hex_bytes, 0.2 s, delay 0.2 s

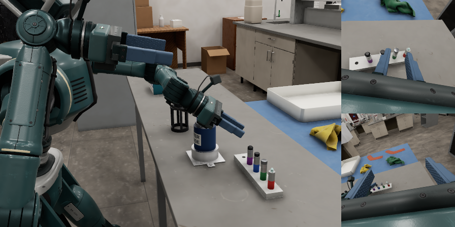R -20 104 610, 97 20 12, 11 3 -99, 110. L 177 380 888, 83 54 -15, -18 1 -98, 31. Base. Camera 553, -1 34 94, 100 4 0

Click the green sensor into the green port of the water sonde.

8008008008008008000007C180586E80D8067F7B72800800800
